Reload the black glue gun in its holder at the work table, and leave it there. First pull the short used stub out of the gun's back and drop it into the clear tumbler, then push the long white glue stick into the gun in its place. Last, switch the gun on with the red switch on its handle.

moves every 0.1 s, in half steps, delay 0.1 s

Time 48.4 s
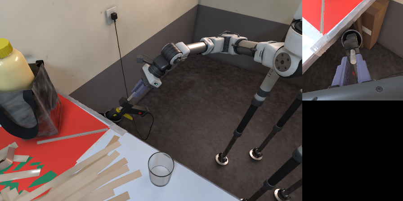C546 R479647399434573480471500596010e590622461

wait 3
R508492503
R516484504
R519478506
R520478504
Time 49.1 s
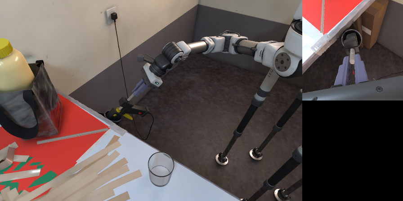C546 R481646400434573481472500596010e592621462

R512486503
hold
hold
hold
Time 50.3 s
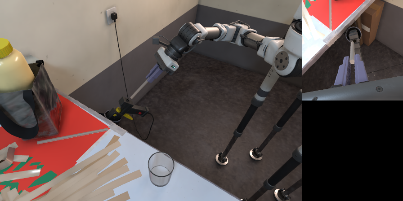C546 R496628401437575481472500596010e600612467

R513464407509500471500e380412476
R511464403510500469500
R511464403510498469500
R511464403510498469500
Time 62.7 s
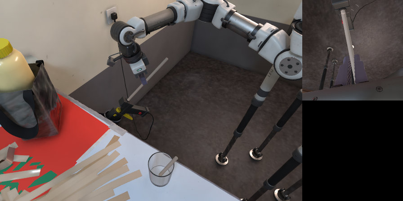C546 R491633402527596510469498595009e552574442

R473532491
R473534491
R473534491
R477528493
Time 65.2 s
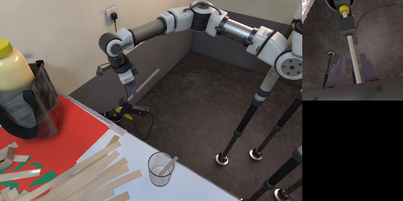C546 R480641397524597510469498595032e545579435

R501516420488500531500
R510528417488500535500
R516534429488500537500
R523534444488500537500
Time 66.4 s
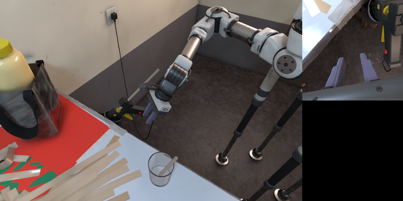C546 R493661376451586486469498595032e568592457

R498526564491500529500
R480514586493500521500
R467504593496500514500
R466500581497500508500
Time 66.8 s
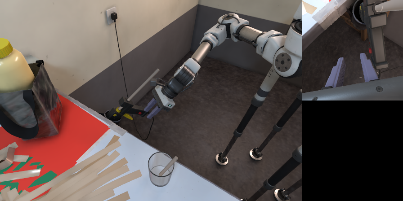C546 R493666390436575481470498595038e588602465

R473498559
R484498536500500502500
hold
R498500504
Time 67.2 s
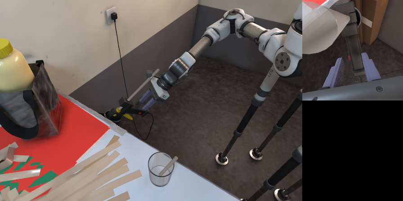C546 R488665401434573480469498595038e593598467

hold
hold
R490504499500500500496e492510497
R478508499498502500500
R470518496
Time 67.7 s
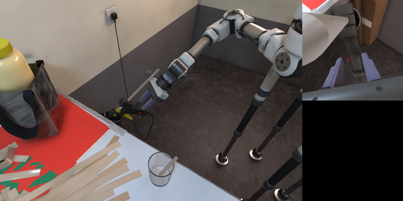C546 R486666401434572480469498595038e593598467

R468524494
R477528493
R486526496
R496518500
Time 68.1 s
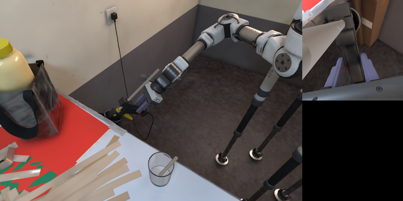C546 R481671400434573480470499595034e588602465

R504512502
R508508503
R510508503
hold
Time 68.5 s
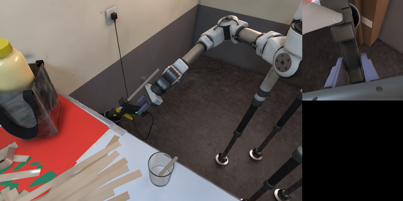C546 R481673400434572480470499595034e588605465

hold
hold
R506492503500500500510
R514478504500500500540
R529460509500500500540
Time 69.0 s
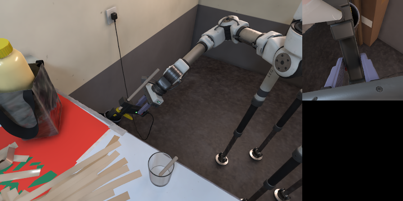C546 R483673401434572480470499596034e589605466

R545450513500500500540
R554448516500500500540
R557452515500500498530e557460513
R547464512e549468510
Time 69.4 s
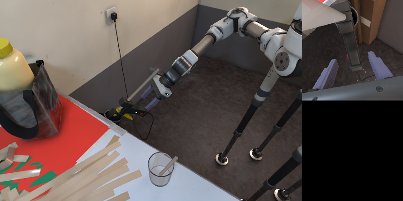C546 R492663403434572480470499596071e597597469

R531478508e534478506
R516492502e514488502
hold
hold
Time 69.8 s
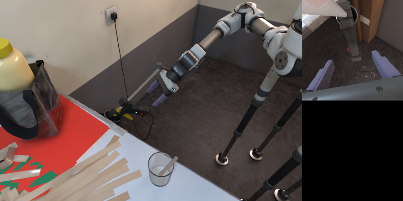C546 R498659405434573480470499596079e605592470

hold
hold
hold
hold
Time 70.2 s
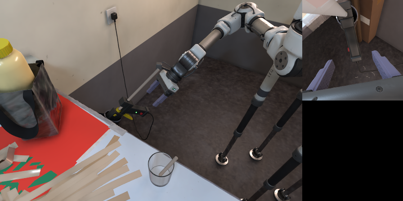C546 R498659404434573480470499596079e605592470

hold
hold
hold
hold
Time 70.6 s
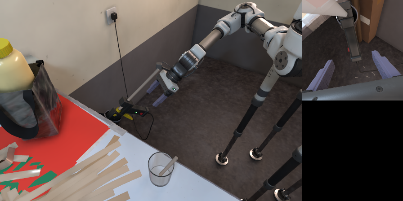C546 R498659404434573480470499595079e605592470

done
